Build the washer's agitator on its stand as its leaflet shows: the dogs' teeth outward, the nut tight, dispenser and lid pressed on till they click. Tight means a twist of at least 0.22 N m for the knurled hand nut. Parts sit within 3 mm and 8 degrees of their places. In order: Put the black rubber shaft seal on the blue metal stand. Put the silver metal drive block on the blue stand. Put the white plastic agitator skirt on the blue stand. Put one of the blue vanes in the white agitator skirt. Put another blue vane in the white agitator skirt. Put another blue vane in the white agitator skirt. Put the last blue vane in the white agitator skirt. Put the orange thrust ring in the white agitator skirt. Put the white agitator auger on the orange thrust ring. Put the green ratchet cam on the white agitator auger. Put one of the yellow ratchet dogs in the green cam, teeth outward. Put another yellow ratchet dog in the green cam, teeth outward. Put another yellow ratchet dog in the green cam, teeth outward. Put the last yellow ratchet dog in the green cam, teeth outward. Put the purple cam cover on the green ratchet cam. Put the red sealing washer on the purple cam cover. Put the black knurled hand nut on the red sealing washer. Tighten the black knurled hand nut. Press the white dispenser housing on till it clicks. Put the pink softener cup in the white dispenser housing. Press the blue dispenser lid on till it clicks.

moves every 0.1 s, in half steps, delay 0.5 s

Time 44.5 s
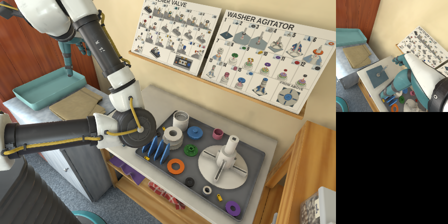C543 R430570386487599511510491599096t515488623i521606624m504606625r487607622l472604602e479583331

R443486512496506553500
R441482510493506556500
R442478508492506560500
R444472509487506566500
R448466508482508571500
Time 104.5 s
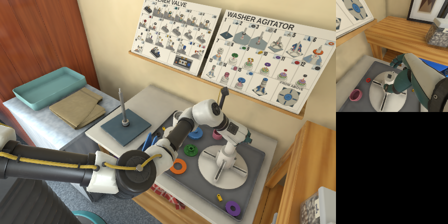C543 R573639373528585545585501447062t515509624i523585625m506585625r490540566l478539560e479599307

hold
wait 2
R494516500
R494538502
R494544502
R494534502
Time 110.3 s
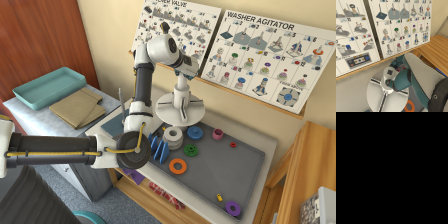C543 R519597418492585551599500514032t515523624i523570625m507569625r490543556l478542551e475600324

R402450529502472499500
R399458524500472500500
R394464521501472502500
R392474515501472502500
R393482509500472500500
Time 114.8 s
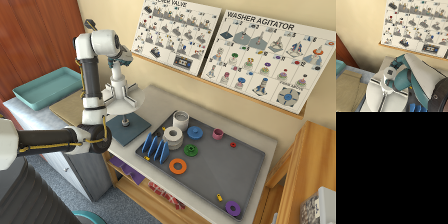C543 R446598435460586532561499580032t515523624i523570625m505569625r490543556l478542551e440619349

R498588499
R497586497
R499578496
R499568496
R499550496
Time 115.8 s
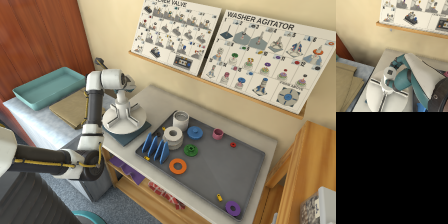C543 R446635435459586532561499580032t515523624i523570625m505569625r490543556l478542551e436632331

R499516496
R499512496
R499506496
R499502496
R499498496
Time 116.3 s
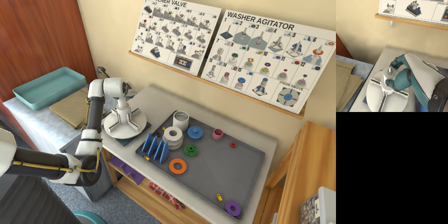C543 R446643435460586532561499580032t515523624i523570625m505569625r490543556l478542551e434634328

hold
Rt503544480
hold
R497496497t501534488i499482495m500484494
Rt500512498i500494499m500494499
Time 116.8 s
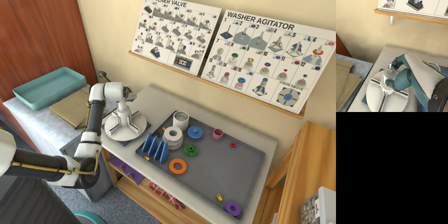C543 R446647435460586532561499580032t515523624i523570625m505569625r490543556l478542551e433635326

Rt500499500i500501500m500501500
Rt500497500i499503500m500503500
Rt500495499i499505499m500505499
Rt500489499i500511499m500511499r500498504l500498503
Rt500492500i500510500m501510500l501497505
Rt500497500i501503500m501504500r500498507l500499503
R499494498r500500504l501499505
R504484493r500500503
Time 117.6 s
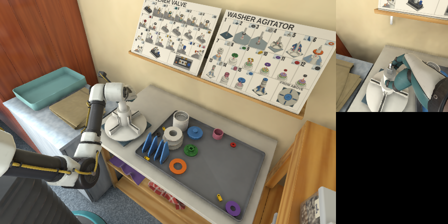C543 R446647435460586532561499579037t515521624i523572626m505571626r490543556l478542551e433635326

R509470489r500500502l501499504
R519452480r500500502
R525438477t500501500r500500502
R516458483r500500502l500500501
R504482493
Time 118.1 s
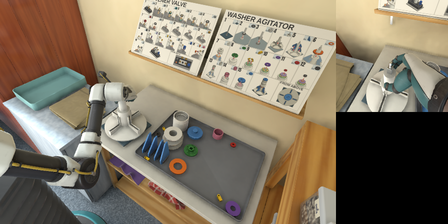C543 R446647435460586532561499580053t515513624i524581625m506580625r490541562l478540555e433635326

Rr500499501
R496496501
R498496501499500498500t500506500i500494500m500495500
R505498495497492497500t500512500i500488500m500489500
R511500487496484493500i500488500m500489500
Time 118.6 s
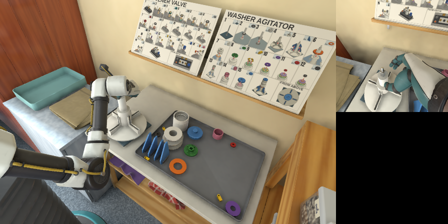C543 R451637431460586532561499579051t515514624i524580625m506580625r490541565l479539559e442632324

R519502480493476490500t500510500i500489500m500489500
R523506477492470486500t500508500i500496500m500496500
R523508477492468486500t500501500i500496500m500496500
R520510476493466483500t500502500i500497500m500497500
R520512476493466483500t500501500i500499500m500498500
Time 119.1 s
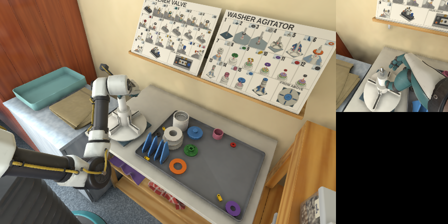C543 R452637430460587529557499582036t515522624i524572625m506573625r490540566l479539560e443631324

R521514478495466483500t501515496i499494498m500494497r500501498l500500498
R521514478496466485500t500503499i499498499m500498499r500501500l501500500
R518516476498466484500t501513496i499493498m500493498r500500498l500500498
R518518476497468482500t500498501i500501501m500501501r500500501l500500501
R517520479499468482500t501509498i500497500m500497499r500500498l500501498
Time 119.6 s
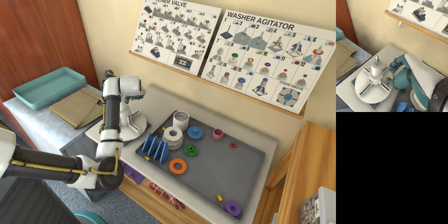C543 R459640424467593512532499595020t515529624i524563625m506564625r490540566l479539560e454625321

R519520478501466483500t499491503i501505502m500504502r500500501l500500501
R517520479501466483500r500500501
R517520479501468483500
R516524477503468482500i500501500
R516524477506466484500
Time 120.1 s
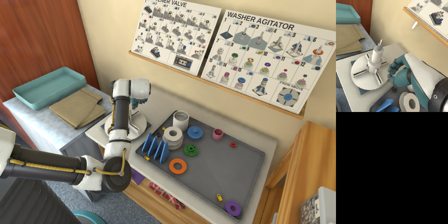C543 R465645417480598501501500600005t516539622i523559624m506559623r490540565l479539559e461621317

R515522479506466484500
R515524479506468484500
R515524479508468483500
R514526477508466485500
R515524479509466487500
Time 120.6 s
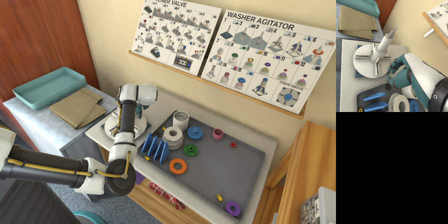C543 R470652412494600499473500596016t515532624i524562625m506562625r490540566l478539559e465618313

R514526477511466487500
R515526479511468487500
R513526480511470489500
R512524482511472489500
R510518485510476491500
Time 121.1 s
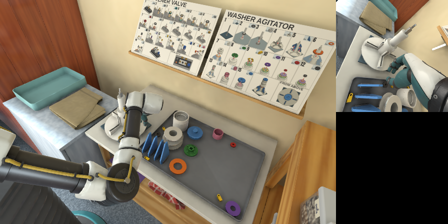C543 R476660406510599507442500581016t515531624i524562625m506562625r490540566l478539559e468615308

R507512490507482494500
R503504495
hold
hold
hold
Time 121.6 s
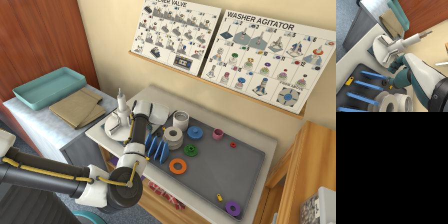C543 R480667402516597519423500564016t515531624i524562625m506562625r490540566l478539559e471613303

hold
R498498501
R499500502500498500500
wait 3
R496508495
R493520491
